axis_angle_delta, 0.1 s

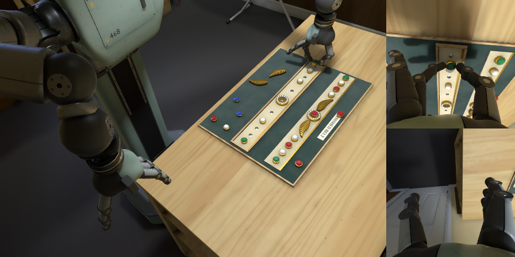R 510 -326 263, 0 0 -100, 0 100 0, 126, tips 0 -75 145, 23 74 147, 0 74 147, -23 74 147. L 489 487 57, 0 0 -100, 100 1 0, 20, tips 0 20 145, 23 -95 136, 0 -17 147, -23 -98 133. Base. Camera 849 -377 822, -51 36 -78, 71 69 -15

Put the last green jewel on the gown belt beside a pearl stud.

right position: 0.0 0.0 0.0; rotation: 0.83 0.55 0.00 0.1
left position: 0.0 0.4 -0.7; gripper: 1.7; thumb: 0.0 -0.1 0.0; index: 0.0 -0.4 -0.4; middle: 0.0 0.2 -0.1; ring: 0.0 0.0 0.0
base: 0.0 0.0 0.0
